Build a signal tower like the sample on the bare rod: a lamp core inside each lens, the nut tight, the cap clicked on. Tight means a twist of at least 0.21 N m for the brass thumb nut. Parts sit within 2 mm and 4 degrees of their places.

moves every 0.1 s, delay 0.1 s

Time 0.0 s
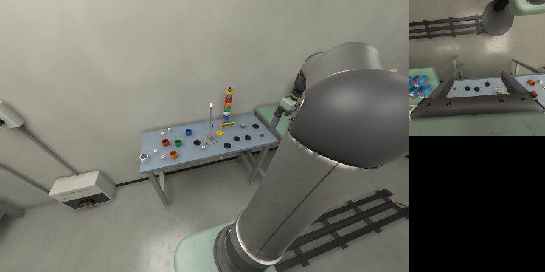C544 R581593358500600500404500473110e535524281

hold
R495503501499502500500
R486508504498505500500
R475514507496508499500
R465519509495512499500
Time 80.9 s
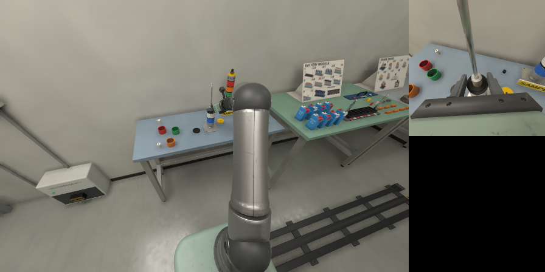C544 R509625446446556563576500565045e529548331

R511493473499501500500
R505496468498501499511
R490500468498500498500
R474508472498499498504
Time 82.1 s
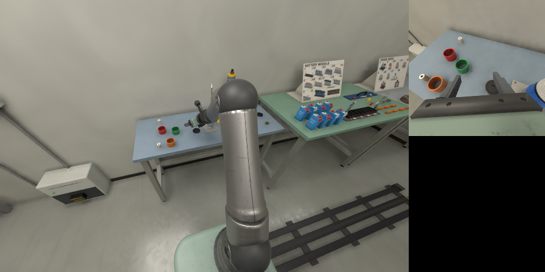C544 R473639426444563555570500572074e517543325

R455523506499496499500
R459522506499496500500
R469517505500496500500
R479512503
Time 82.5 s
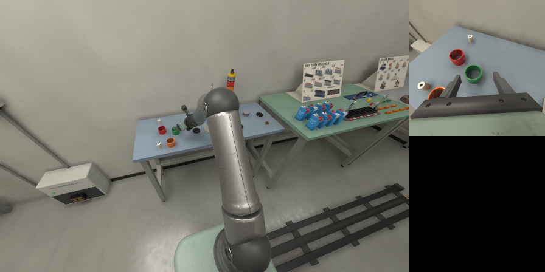C544 R454649429441564550565500576074e509552333

R489506501500499500500
hold
hold
hold
hold
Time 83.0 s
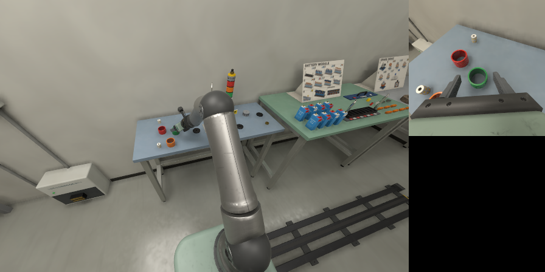C544 R450652430441564549564500577074e507555336

R498505503
R496511505
R493518506
R492520506
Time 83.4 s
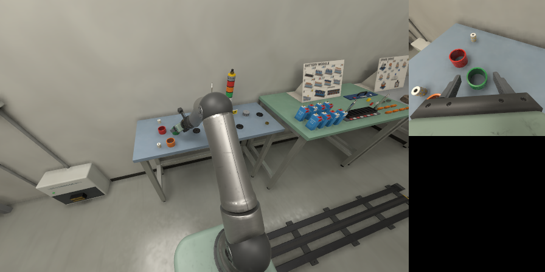C544 R449655431441564549564500577074e506557337

R493518506
R495512504
R498507502
hold
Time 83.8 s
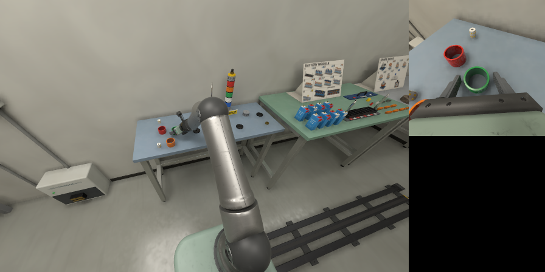C544 R446662433441564549564500577074e505563341

hold
R500500500
R500500500500500500472
hold
hold
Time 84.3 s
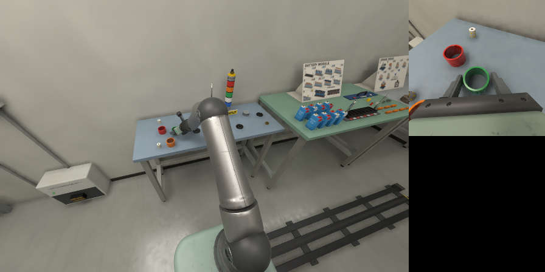C544 R446662433441564549564500577053e504564342

hold
R500498500500500500490
R501489500500500500490
R502478500500500500490
R504468500
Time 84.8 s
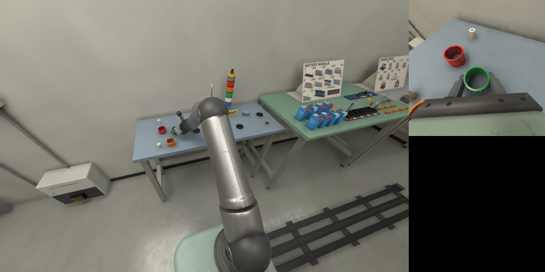C544 R447660433441564549564500577052e505563341

R506463501
R509460501
R512461502
R514461502
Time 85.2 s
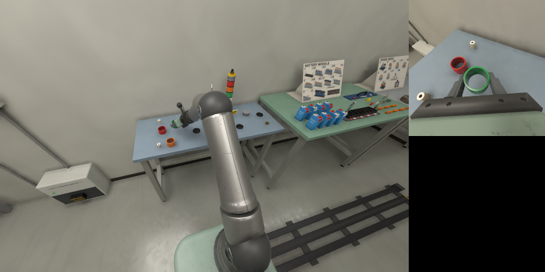C544 R449645434441564549564500577052e506554335

R515461502
R517462502
R518463503500499499500
R520463503
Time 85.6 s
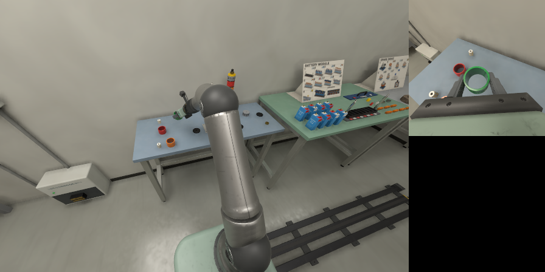C544 R456627434441564549564500577052e508547328

R521462503
R522462503
R523463503
R524463503
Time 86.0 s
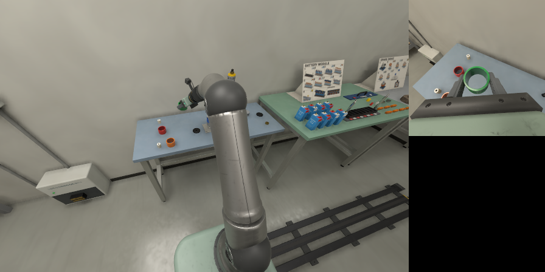C544 R465611435441564549563500577052e510543323

R525463504
R525463505
R527463505
R529463505
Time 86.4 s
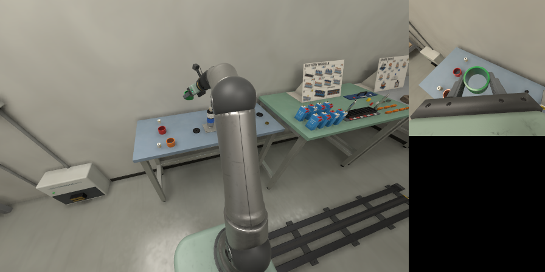C544 R476594437441564549563500577052e514540320

R531463506
R533465507
R535468509
R538476512
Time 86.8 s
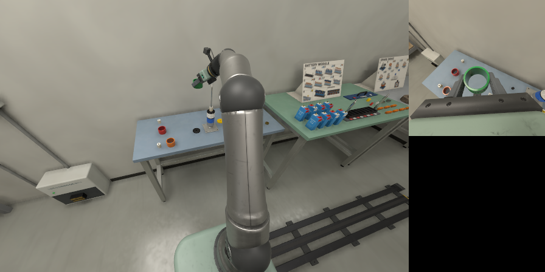C544 R490578439441564549563500577052e519540321

R538486514
R531497513
R521505511500501501500
R510506507
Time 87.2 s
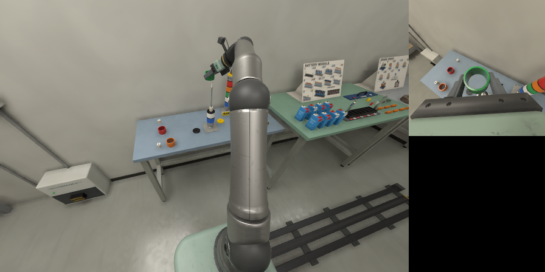C544 R505571445441564548563500578052e526545328

hold
R500500500
hold
R500502500
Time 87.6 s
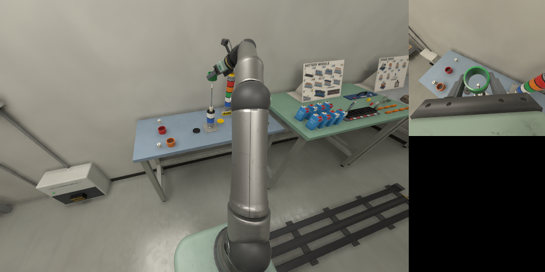C544 R508573446441564549564500577052e527546329

R500507500e495500500
R500512500e495500499
R499513500
R500513500
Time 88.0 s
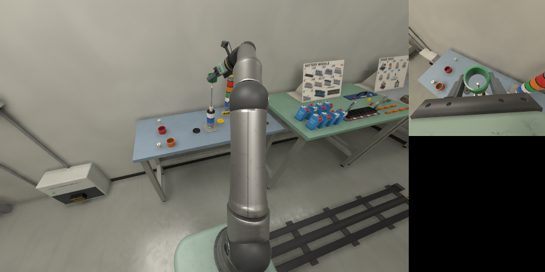C544 R508576446441564549564500577052e526546329

R500518500
R500527500
R500538500
R500546500
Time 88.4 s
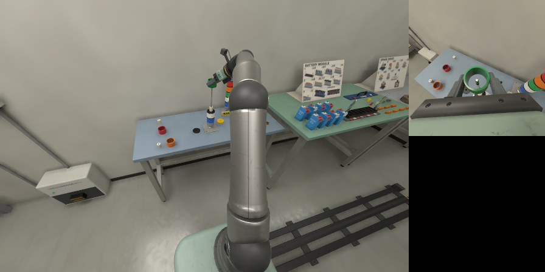C544 R508584446441564549564500577052e525546329

R500549500
R501550500
R500550500
R500547500
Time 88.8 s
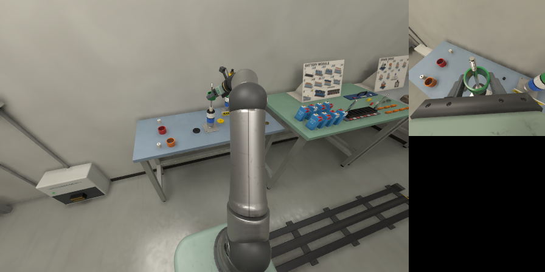C544 R508605447441564549564500577052e526548331

R500538500
R500529500
R500519500
R500511499
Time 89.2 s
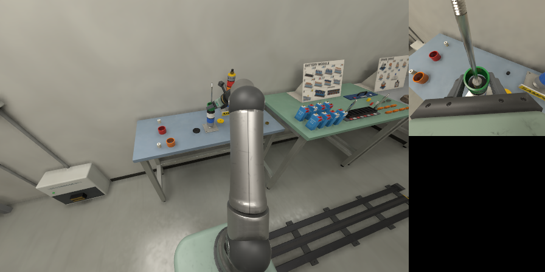C544 R508622447441564549564500577052e527552335

R500505499
R500501500
hold
hold
R500501500500500500522
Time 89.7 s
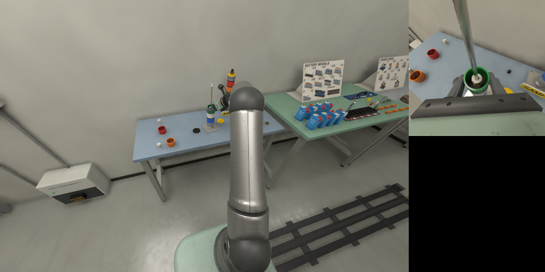C544 R508625446441564549564500577052e527553336

hold
hold
hold
R504499497
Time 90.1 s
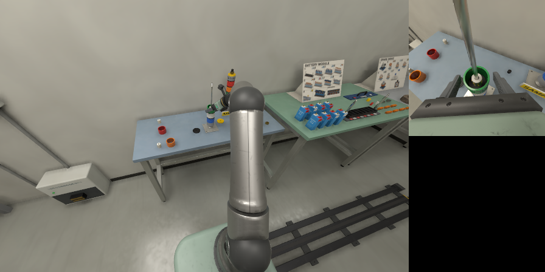C544 R508626446441564549564500577074e527553336

R510497491
R516498483500501500500
R518503476500503499500
R513510470499504499500
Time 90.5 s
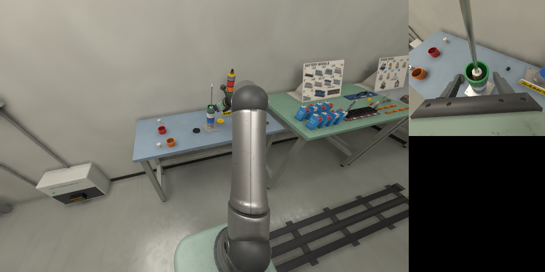C544 R512625442441564549564500577074e529550333

R500519468499505500500
R486526471500505500500
R474528476500505499500e488493491
R467528485499505499500
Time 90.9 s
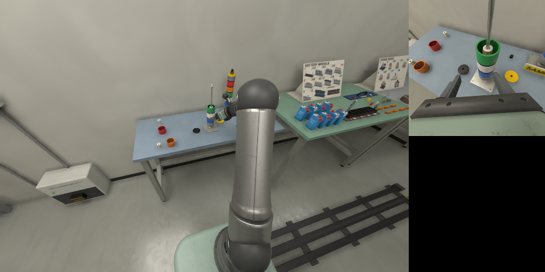C544 R512633429445564553570500572074e529543326

R462528495500504500500
R462528505500504501500
R464525513500503500500
R471519515500502500500
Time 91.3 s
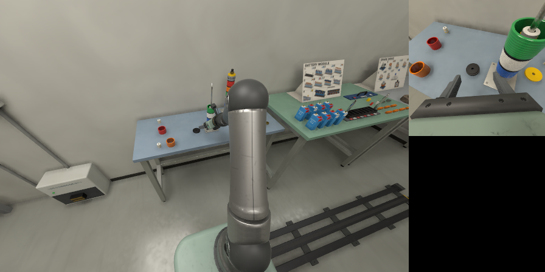C544 R497645427449564557574500567074e523545328

R479513513
R488507509501501500500
R495503504
hold
